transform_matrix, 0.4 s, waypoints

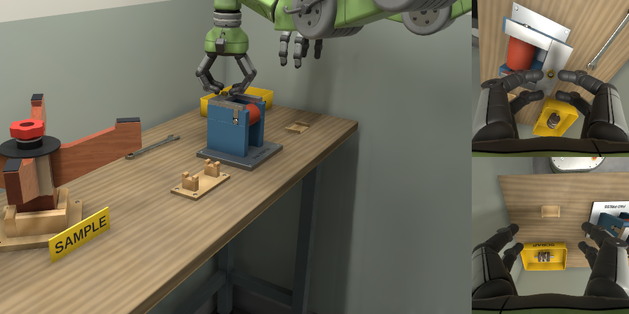R 441 -233 186, 0 0 -100, 1 100 0, 99, tips 19 -58 146, 18 58 147, -18 57 147, -18 -57 147. L 530 -30 127, 0 0 -100, 94 33 0, 19, tips 19 18 130, 18 -17 130, -18 -17 130, -18 16 130. Base. Camera -32 922 447, 45 -80 -39, -87 -50 3
right matrix: -1.000 0.014 -0.003 0.441 0.014 1.000 0.000 -0.233 0.003 0.000 -1.000 0.186; gripper: 0.099; thumb: 0.019 -0.058 0.146; index: 0.018 0.058 0.147; middle: -0.018 0.057 0.147; ring: -0.018 -0.057 0.147
left matrix: -0.331 0.944 -0.004 0.530 0.944 0.331 -0.002 -0.030 0.000 -0.004 -1.000 0.127; gripper: 0.019; thumb: 0.019 0.018 0.130; index: 0.018 -0.017 0.130; middle: -0.018 -0.017 0.130; ring: -0.018 0.016 0.130
base: 0.000 0.000 0.000

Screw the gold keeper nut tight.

right matrix: -1.000 0.014 -0.003 0.441 0.014 1.000 -0.001 -0.233 0.003 -0.001 -1.000 0.186; index: 0.018 0.057 0.147
left matrix: -0.954 0.299 -0.003 0.541 0.299 0.954 -0.002 -0.019 0.002 -0.003 -1.000 0.127; index: 0.018 -0.018 0.130; middle: -0.018 -0.018 0.130; ring: -0.018 0.017 0.130
